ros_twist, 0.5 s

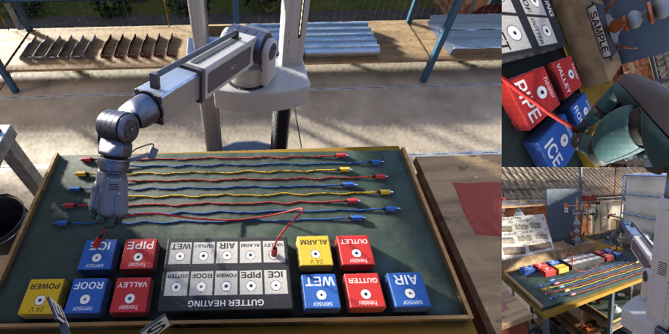R 691 -359 138, 9 -42 -90, 98 21 0, 0, tips 16 41 123, 18 53 120, 7 33 70, -8 28 65, -17 31 57. Base. Camera 1138 -62 849, -64 4 -77, 7 100 0

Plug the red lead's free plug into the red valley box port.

twist: {linear: {x: -0.102, y: -0.037, z: -0.041}, angular: {x: -0.13, y: -0.03, z: -0.21}}
gripper: {position: 0.000}
thumb: {thumb_x: 0.000, thumb_y: 0.000, thumb_z: 0.000}
index: {index_x: 0.000, index_y: 0.000, index_z: 0.000}
middle: {middle_x: 0.000, middle_y: 0.000, middle_z: 0.000}
ring: {ring_x: 0.000, ring_y: 0.000, ring_z: 0.000}
little: {little_x: 0.000, little_y: 0.000, little_z: 0.000}
cmd_vel: {linear: {x: 0.000, y: 0.000}, angular: {z: 0.000}}
